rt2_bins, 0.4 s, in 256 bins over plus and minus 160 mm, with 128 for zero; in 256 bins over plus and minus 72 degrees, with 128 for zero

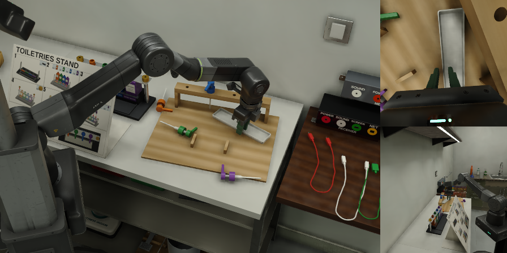R 168 -716 874, 11 8 -99, 59 -81 0, 22. Base. Camera -1065 -189 2095, 71 -19 -67, -25 -97 1

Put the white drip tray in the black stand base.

0 128 128 127 128 128 128 226 128 128 128
